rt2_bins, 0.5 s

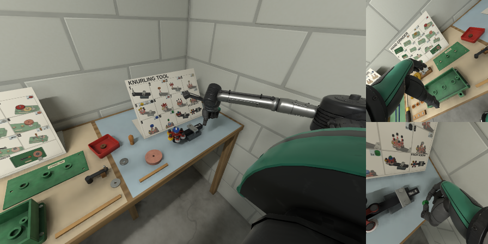R 454 -491 949, -3 4 -100, 56 -83 -5, 4, tips 18 33 107, 18 59 108, 7 44 64, -10 43 57, -22 41 52. L 439 264 1102, 0 0 -100, -100 0 0, 96, tips 15 12 123, 21 -106 124, 4 -106 125, -13 -107 122, -28 -104 102. Base. Head -38 34. Camera 101 -54 1369, 61 -50 -61, -61 -79 4

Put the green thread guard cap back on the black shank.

0 154 203 138 128 128 191 255 128 128 128 128 128 128 128 128 128 128 128 128 128 128 128 128 128 128 128 128 128 0 128 128 128 128 128 128 128 128 128 128 128 128 128 128 128 128 128 128 128 128
